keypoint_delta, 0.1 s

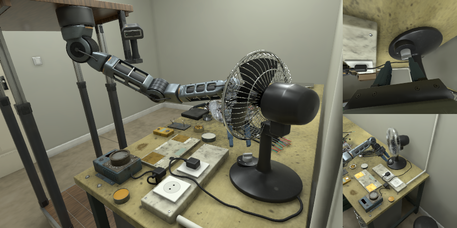R 209 335 596, -9 74 -66, 99 -2 -16, 47. Camera 1165, -3 32 95, 100 10 0

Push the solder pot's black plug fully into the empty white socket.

R457480494497518526495518518
